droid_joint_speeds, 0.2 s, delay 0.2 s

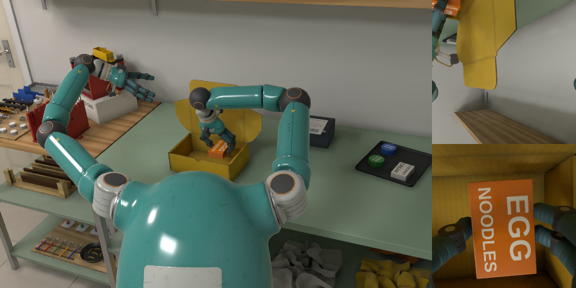R joints 140 41 -84 97 -87 96 14, 522 -11 82, 30 -19 -93, -35 -94 8, 50, tips 0 -35 145, 12 32 146, -12 32 146. L joints 118 82 -57 66 -36 80 30, 620 240 271, 22 -86 -46, 98 20 9, 126, tips 0 75 145, 12 -74 146, -12 -73 146. Torso joints 327. Base. Camera -953 -219 942, 86 13 -49, 11 -99 -7

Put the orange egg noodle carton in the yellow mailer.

[-0.17, -0.03, -0.04, 0.06, -0.16, -0.08, 0.08, 0.72, 0.000, 0.000, 0.000, 0.000, 0.000, 0.000, 0.000, 0.000, 0.000, 0.00, 0.00, 0.00, 0.01, 0.00, -0.01, 0.00, 0.00, 0.000, 0.000, 0.000, 0.000, 0.000, 0.000, 0.000, 0.000, 0.000, 0.002, 0.000, 0.000, 0.00]
